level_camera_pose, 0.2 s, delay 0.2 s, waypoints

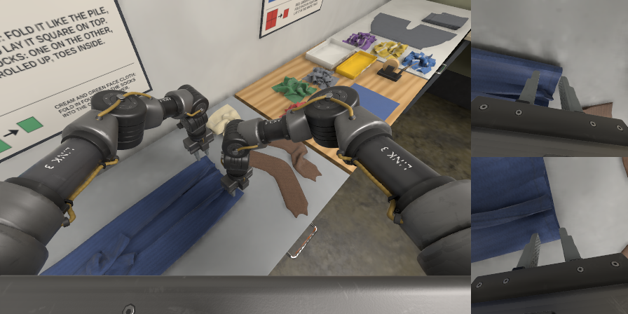R 6 691 340, 1 100 0, 74 0 68, 34. L -142 683 499, 0 100 0, 74 0 67, 34. Base. Head 0 54. Camera 1552, 0 81 58, 100 0 0
R501673335501600500574500568034 L465671375500600500574500567034 B500500500 E500500

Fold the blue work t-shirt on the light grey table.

R501677334501600500574500567034 L465677375500600500575500566034
